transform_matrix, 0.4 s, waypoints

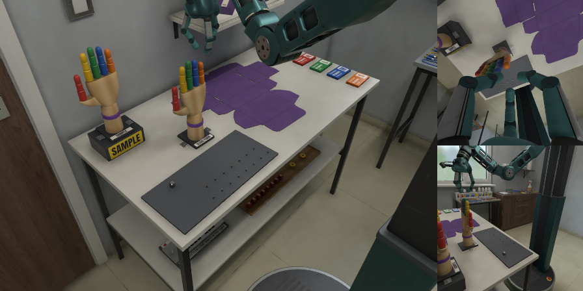R 609 -58 339, 1 0 -100, -77 -63 -1, 30, tips 0 -23 152, 20 12 152, -20 12 152. Base. Camera -147 542 790, 57 -49 -66, -66 -75 -1
matrix: 0.633 -0.774 0.009 0.609 -0.774 -0.633 -0.002 -0.058 0.008 -0.005 -1.000 0.339; gripper: 0.030; thumb: 0.000 -0.023 0.152; index: 0.020 0.012 0.152; middle: -0.020 0.012 0.152
base: 0.000 0.000 0.000

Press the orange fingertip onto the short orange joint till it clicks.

matrix: 0.628 -0.779 0.003 0.514 -0.779 -0.628 -0.001 -0.053 0.003 -0.002 -1.000 0.340; gripper: 0.031; index: 0.021 0.013 0.152; middle: -0.021 0.012 0.152
